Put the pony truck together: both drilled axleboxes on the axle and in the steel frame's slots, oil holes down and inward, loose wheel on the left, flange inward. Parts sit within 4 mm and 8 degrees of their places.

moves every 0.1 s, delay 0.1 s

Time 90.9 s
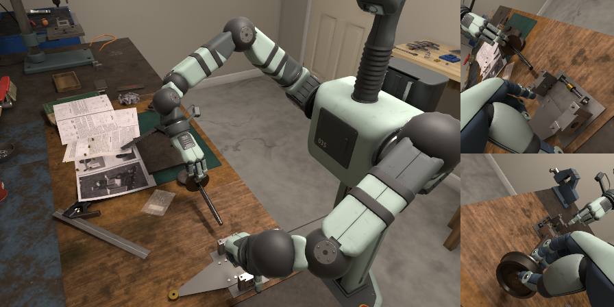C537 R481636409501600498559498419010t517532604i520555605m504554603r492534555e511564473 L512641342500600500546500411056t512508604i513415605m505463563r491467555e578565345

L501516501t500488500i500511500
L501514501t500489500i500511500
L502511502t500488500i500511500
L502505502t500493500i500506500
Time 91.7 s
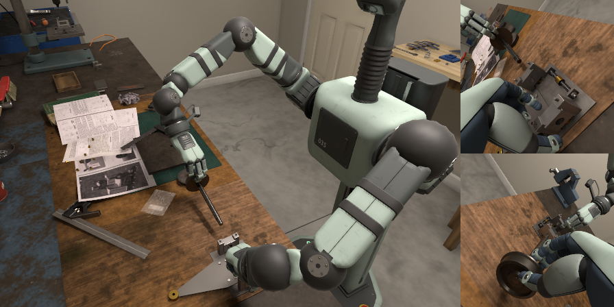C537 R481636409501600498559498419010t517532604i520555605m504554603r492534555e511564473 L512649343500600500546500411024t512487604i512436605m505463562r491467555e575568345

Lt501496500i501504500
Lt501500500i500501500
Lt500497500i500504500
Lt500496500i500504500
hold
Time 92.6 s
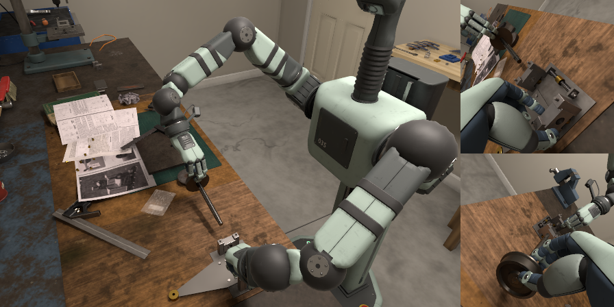C537 R481636409501600498559498419010t517532604i520555605m504554603r492534555e511564473 L512649343500600500546500411012t513479604i513444605m505464562r491467555e575568345

Lt500496500i500505500
Lt500496500i500505500
Lt500496500i499500500
Lt500496499i501505498
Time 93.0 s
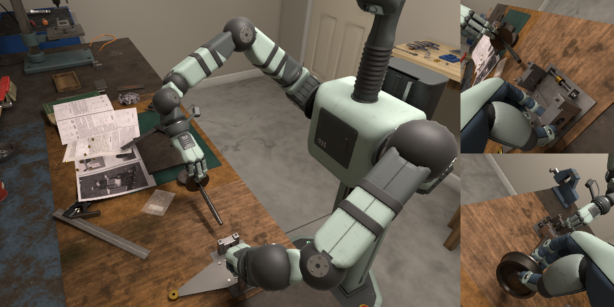C537 R481636409501600498559498419010t517532604i520555605m504554603r492534555e511564473 L512649343500600500546500411007t513475605i513448606m505464562r491467555e575568345

Lt501486495i503516494m500500498r500499498
Lt502477491i505525489m500500497r500500497
Lt503474489i505527487
Lm500500497r500500498
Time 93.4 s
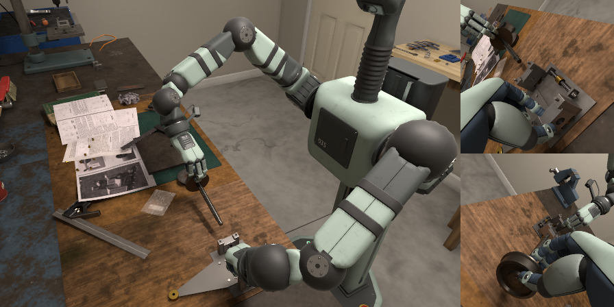C537 R481636409501600498559498419010t517532604i520555605m504554603r492534555e511564473 L512649343500600500546500411004t513473604i513449605m505463560r491466553e575568345

Lr500500498
Lt503474488m500500497r500500498
Lr500500498
R502498500
R504502496500500500500 Lm500500498r500499498
R506506490
R508508485501500500500
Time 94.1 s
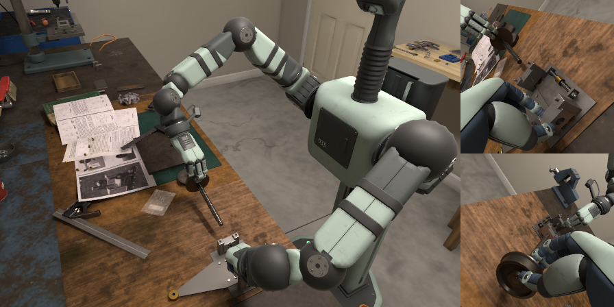C537 R482637408501600498559498419010t517532604i520555605m504554603r492534555e511564471 L512649343500600500546500411004t513473604i513449605m505463556r491466549e575568345

R508508484501500501500 Lm500500498r500499498
R507505487
R506501491
R505499494 Lm500499498r500499499
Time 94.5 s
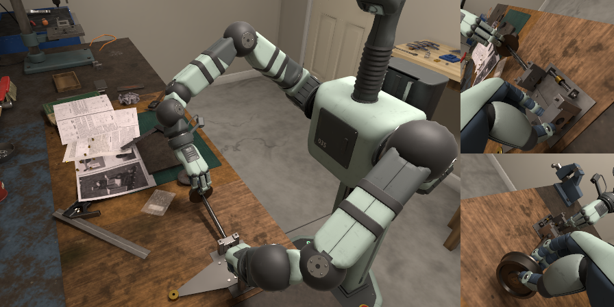C537 R484641402500600500559500419010t517532604i520555605m504554603r492534555e512565466 L512649343500600500546500411004t513473604i513449605m505463554r491465547e575568345

R504499496
R503498497
R503498497
hold
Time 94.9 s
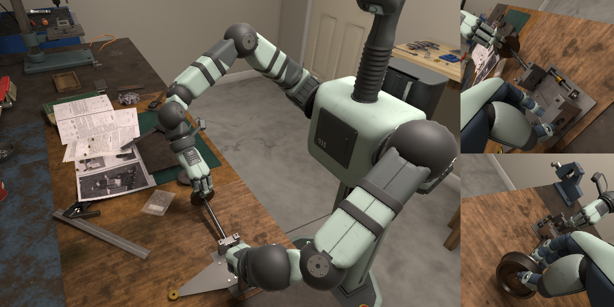C537 R485641400500600500559500419010t517532604i520555605m504553603r492534555e512566465 L512649342500600500546500411005t513474604i513450605m505462552r491464547e575568345

hold
R503498499
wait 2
R503497501498500499500
R502497502496500498500
R501497502494500497500
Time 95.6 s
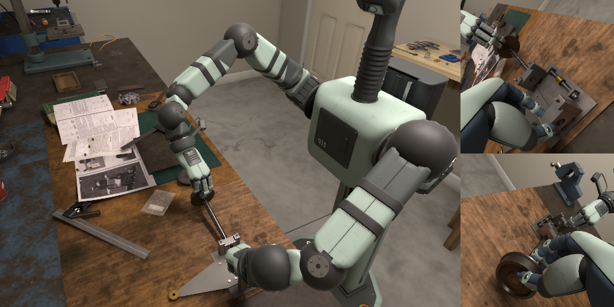C537 R485641400501600499559499419010t517532604i520555605m504553603r492534555e511566466 L512649342500600500546500411005t513474604i513450605m505462552r491464547e575568345

R501497502493500497500
R501496502493500497500
R501496502493500497500
R501498501495500497500
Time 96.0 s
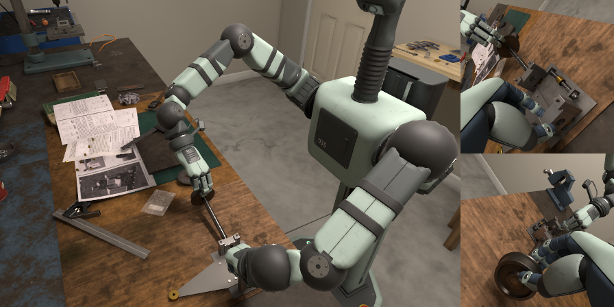C537 R485640400505599490559489420010t517532604i520556605m504554604r492534555e509568470 L512649342500600500546500411005t513474604i513450605m505462552r491464547e575568345

R502499500
R502500499
R502500499500500501500
R502501499502500501500
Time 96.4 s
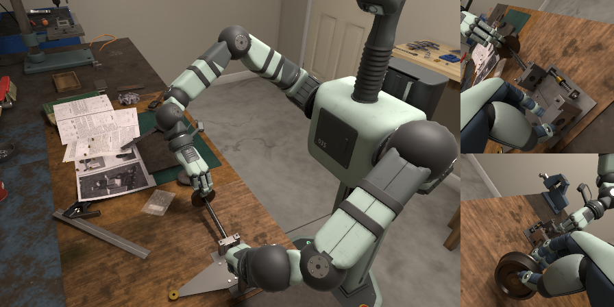C537 R485641399507599488559486420010t517532604i520556605m504554604r492534555e508569470 L512649342500600500546500411005t513474604i513450605m505462552r491464547e575568345

R502501500502500501500
R502500501501501501500
R501499502
R501498502500500500500
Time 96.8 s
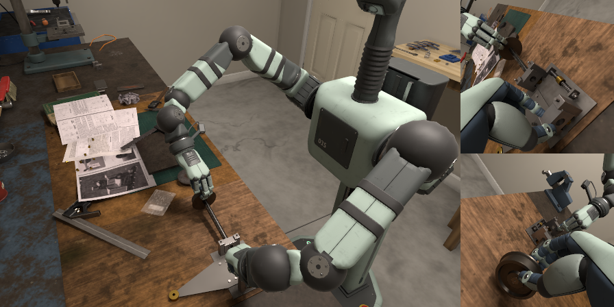C537 R486642399505599490558489420010t517532604i520556605m504554604r492534555e509568468 L512649342500600500546500411005t513474604i513450605m505462552r491464547e575568345

hold
hold
R502501501501500501500
R502505501502500501500
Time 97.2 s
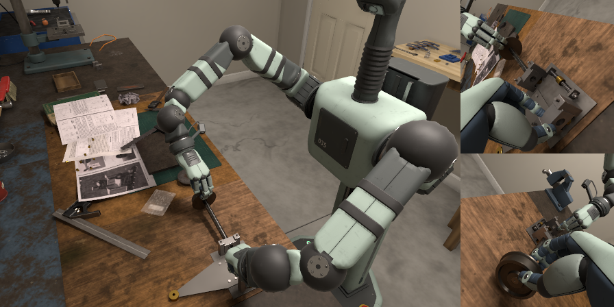C537 R486642399505599491559490420010t517532604i520556605m504554604r492534555e509568468 L512649342500600500546500411005t513474604i513450605m505462552r491464547e575568345

R503505501503501501500
R503503501503501502500
R504500500501501502500
R505500499500502500500
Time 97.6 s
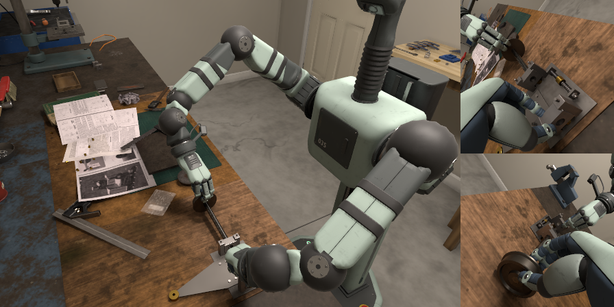C537 R486644399502600495558495419010t517532604i520555605m504553603r492534555e511567466 L512649342500600500546500411005t513474604i513450605m505462552r491464547e575568345

R504500499
R503500498
R500500498500499500500
R498500498500497500500
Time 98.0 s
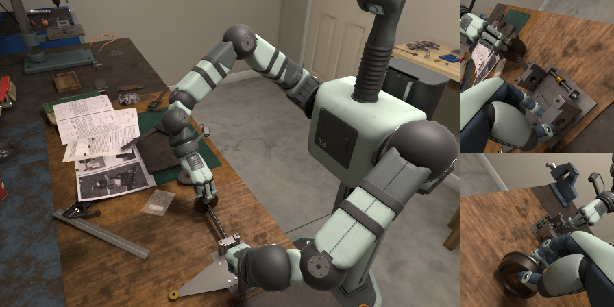C537 R487644398503600495557494418010t517532604i520555605m504553603r492534555e511567465 L512649342500600500546500411005t513474604i513450605m505462552r491464547e575568345

R497500498500497500500
R497500499500497500500
R500500500500499500500
R503500501500502500500
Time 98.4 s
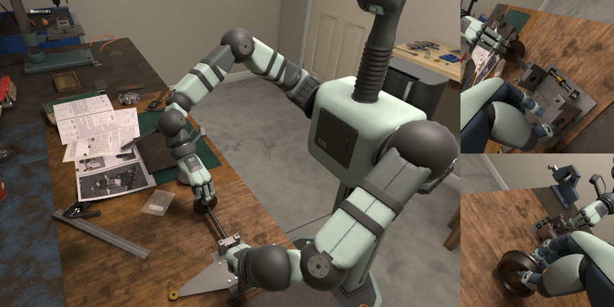C537 R486644397503600495561494421009t517532604i520555605m504553603r492534555e509569464 L512649342500600500546500411005t513474604i513450605m505462552r491464547e575568345

R504500500
R503500499499501500500
R501499501495500498500
R500499503491500496500
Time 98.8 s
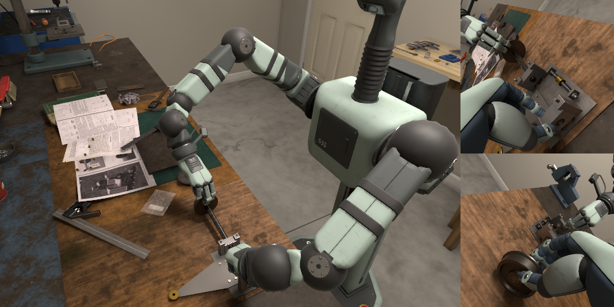C537 R487644397503600494559493419010t517532604i520555605m504553603r492534555e509569465 L512649342500600500546500411005t513474604i513450605m505462552r491464547e575568345

R499499504489500495500
R499499504489500495500
R500498503493500497500
hold
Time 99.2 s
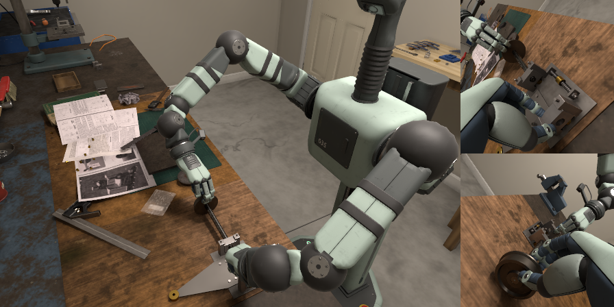C537 R486644397510597480558478422010t517532604i520556605m504554604r492534555e505572471 L512649342500600500546500411005t513474604i513450605m505462552r491464547e575568345

hold
R503499502497501498500
R504499501495501497500
R506499497496501498500
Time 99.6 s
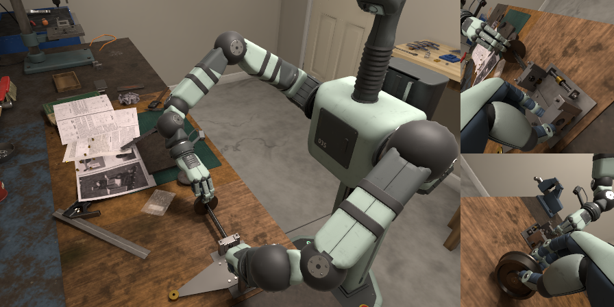C537 R487644397512597478557475422010t517532604i520556605m504554604r492534555e504573472 L512649342500600500546500411005t513474604i513450605m505462552r491464547e575568345

R508499490
R511499482
R514499476 Lt505473488i505524488
R516499472500500500500 L501498502i504521490
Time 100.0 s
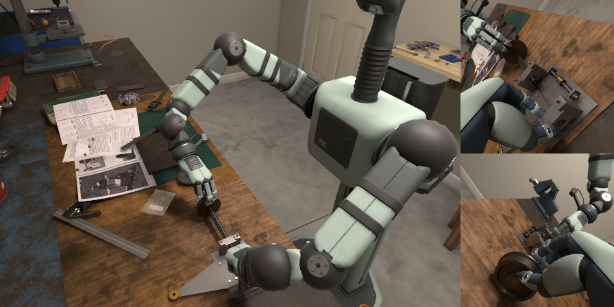C537 R490644393512596476556473422010t517531604i520555605m504553603r492534555e505573468 L512649342500600499546499411007t513477604i514453604m505462552r491464547e575568345

R516500472t500526488 L500497503
R514500477 L500495503i504518491
R511500482499500501500i498487495m500489494 L500494504
R509501487i498488495m500490494 Li503515492
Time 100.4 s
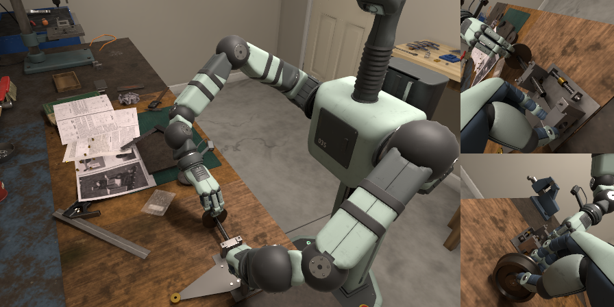C537 R494644385512597478556475421011t518528605i519552605m504551602r492534555e506573464 L512649341501600499546499411008t513479605i514455604m505462552r491464547e576568344

Rm500490494 Lt503466487i504517490
Rt499526490i499490495
Li503512493
R505502496
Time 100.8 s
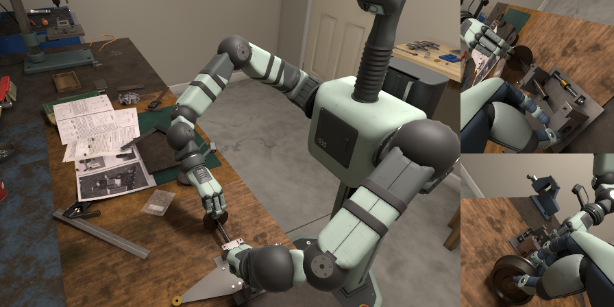C537 R495644383511597478557476421011t518524606i518549603m504548601r492534555e507573462 L513648341500600499546499411009t513484606i515462601m505462552r491464547e576567344

R503503501 L498498506
R500503506 L498499505
R497502511 L498500505
R495502514499500498500 L498501505
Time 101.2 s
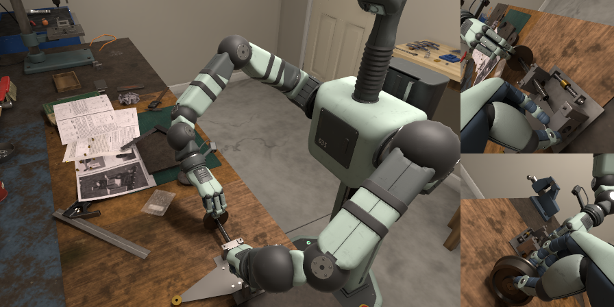C537 R495644384511597477557475422011t518525605i519550603m503548601r492534555e507573463 L512648341500600500546500411009t513483605i515461601m505462552r491464547e576568344

R495501513498500498500t499524491i499489495 L499502504
R495501511497500498500m501489494 L500503502t503468488i503516491
R495501509i499486495 L501504501
R496501508498500499500
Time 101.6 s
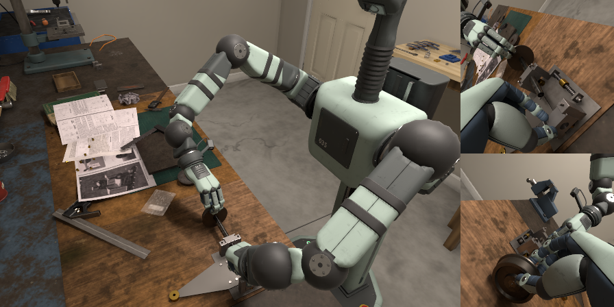C537 R493644387513596474556471423011t518528605i519552604m504550601r492534555e505574466 L512647343499600500546500411000t514471603i514455604m505462552r491464547e576567345

R496501507i498486494
hold
hold
hold
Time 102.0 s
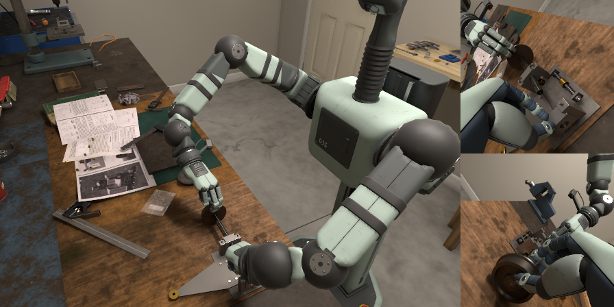C537 R492644388513595473556470423011t518528605i519552604m505550602r492534555e505574467 L512647343499600500546500411000t515471603i515455604m505462552r491464547e576567345

R499501503 L501504501t501478491
R499501502 L501503501t500485495i502512494m500500502r500501502
L501502501t499500500i499496500m500501506r500502505
R499501502 L501501501t498511501i498484501r500501506
Lt498513501i498482502m500502507r500500506
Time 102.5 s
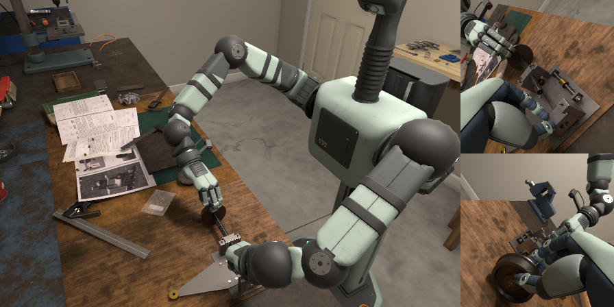C537 R492644388513595473556470423011t518528605i519552604m505550602r492534555e505574467 L512647342500600500546500411000t515471603i515454603m505463556r491465550e576567345

R500501502 Lt498515501i498484501m500501504r500501505
Lt498513501i499494501m500501503
Lt499504500i499499500m500499502
Lt500499500i500501500
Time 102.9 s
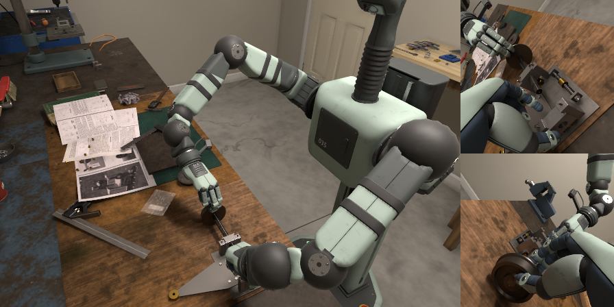C537 R492644388513595473556470423011t519527605i519552604m505550602r492534555e505574467 L512648342500600500546500411023t512486604i513436605m505464561r491466555e576567345

L501501501
L500503500500501500500i500501500
L500504499500502500500
L500504499t500499500
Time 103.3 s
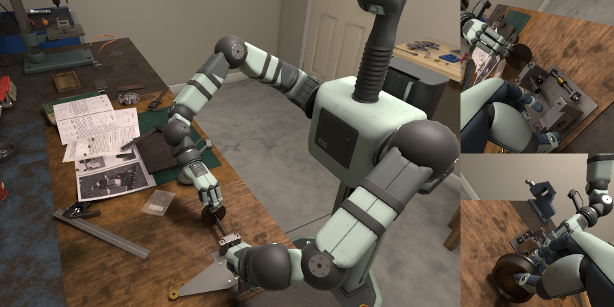C537 R492644388513595473556470423011t518528605i519552604m505550602r492534555e505574467 L512649342500600500545500411021t513484604i513438605m505463562r491467556e575568344

hold
hold
hold
Lt500497500i500504500
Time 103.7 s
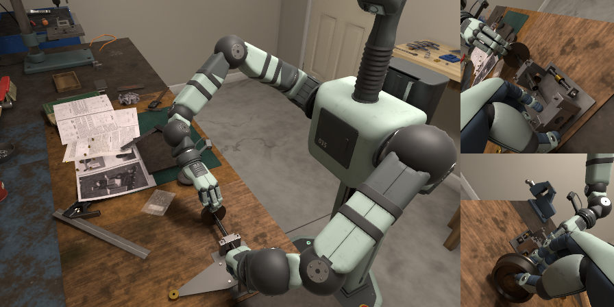C537 R492644388513595473556471423011t518528605i519552604m505550602r492534555e505574467 L512650342500600500544500410020t513484604i513438605m505463562r491467556e575569344

Lt500496500i500505500
Lt500496500i500505500
Lt500496500i500506500
Lt500496500i500506500
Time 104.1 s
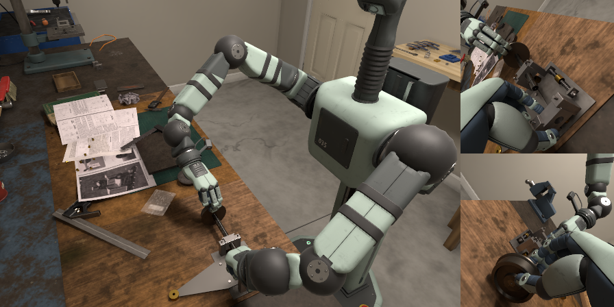C537 R492644388513595473556471423011t518528605i519552604m505550602r492534555e505574467 L512650342500600500544500410014t513480604i513443606m505463562r491467556e575569344

Lt500496500i500506500
Lt500496500i501506500
Lt500496500i500501500
Lt500496500
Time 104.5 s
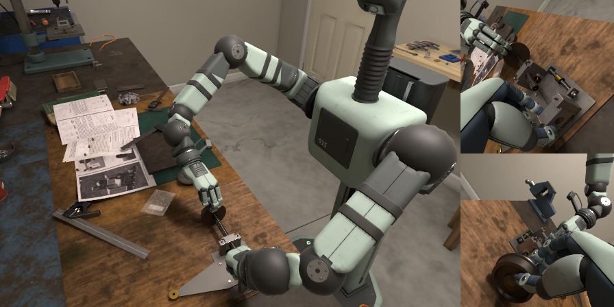C537 R492644388513595473556470423011t518528605i519552604m505550602r492534555e505574467 L512650342500600500544500410007t513475605i513447606m505463562r491467556e575569344

Lt500496499i501507498
Lt501486496i503518494m500500498r500499498
Lt502477491i505527488m500500497r500500497
Lt503474488i506529485
Lt503473488m500500497r500500498
Li506528486r500500498
Lm500500497r500500498
Lr500500498
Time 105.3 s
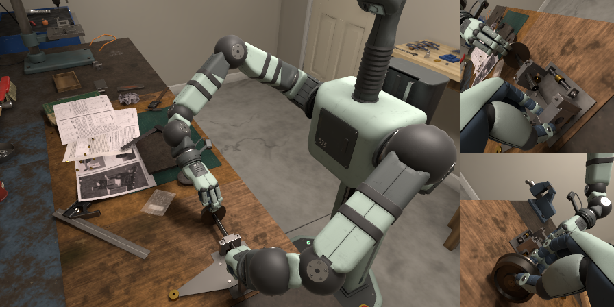C537 R492644388513595473556470423011t518528605i519552604m505550602r492534555e505574467 L512650342500600500544500410004t513473604i513449606m505463557r491466551e575569344

R501501501
R502501498 Lm500500498r500499498
R503501496501500500500
R503501495
R504500493t499524491 L501500501500501500500m500500498r500499498
